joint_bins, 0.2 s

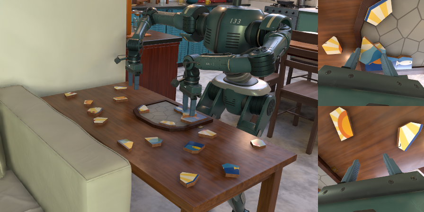R joints 86 97 -112 128 -106 69 51, 275 -401 53, 1 1 -100, -31 -95 -1, 63. L joints 82 21 -101 112 78 -80 70, 346 26 65, 0 0 -100, -39 -92 0, 54. Torso joints 322. Base. Camera 1445 884 605, -68 -64 -35, -70 72 5

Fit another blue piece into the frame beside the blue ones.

130 140 131 104 140 127 144 147 128 105 127 118 130 129 72 113 127 128 128 128
